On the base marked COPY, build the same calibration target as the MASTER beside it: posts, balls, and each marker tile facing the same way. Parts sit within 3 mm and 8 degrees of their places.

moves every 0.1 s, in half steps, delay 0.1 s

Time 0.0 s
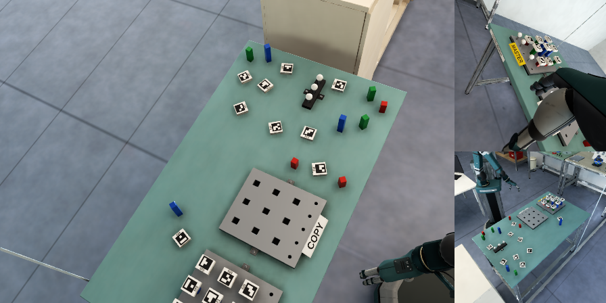C562 R570786294500600499400500494096t515488623i521606624m504606625e652663303

hold
Rm500498500
Ri498500500m500481499
Ri496500500m500456485
Ri495500500m501444462
Rm502458456
Ri498500500m502481468
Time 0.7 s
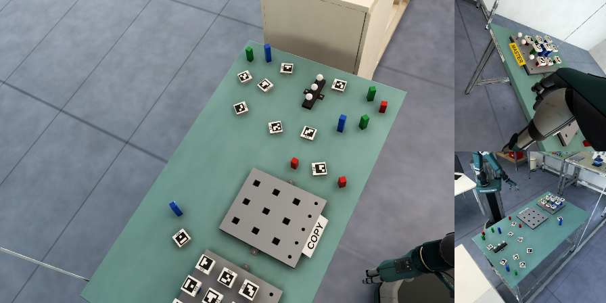C562 R570786294500600499400500494076t515488623i517605624m505553600e652663303

Rm501496486
Rm501499494
Rm500500495
R500494500
R500480500e501482501
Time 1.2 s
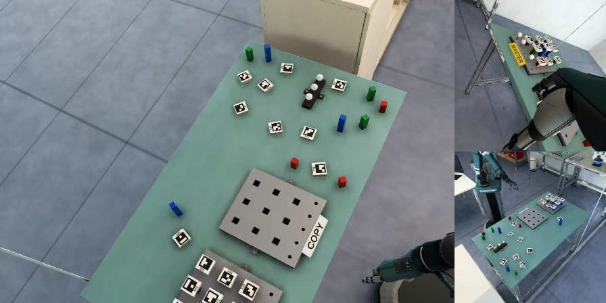C562 R570786294500600499400500494072t515488623i516605624m506544575e652663303

R500464500e500464500
R500450500e503454500
R500448500e508454500
R500450500e506456500
R500462500e494458500
